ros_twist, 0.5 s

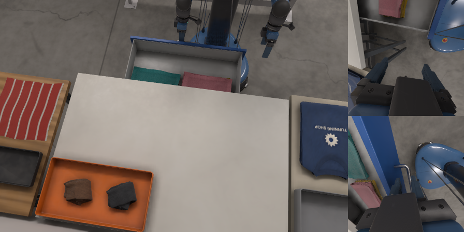R 226 -232 793, 19 1 -98, -98 0 -19, 28. L 315 207 896, 30 -1 -95, -95 0 -30, 94. Base. Camera 1115 -135 2039, -31 -6 -95, -14 99 -1

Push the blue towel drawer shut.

right_twist: {linear: {x: 0.001, y: -0.001, z: -0.009}, angular: {x: 0.00, y: 0.00, z: 0.00}}
right_gripper: {position: 0.028}
left_twist: {linear: {x: 0.000, y: 0.006, z: 0.000}, angular: {x: 0.00, y: 0.00, z: 0.00}}
left_gripper: {position: 0.094}
cmd_vel: {linear: {x: 0.000, y: 0.000}, angular: {z: 0.000}}
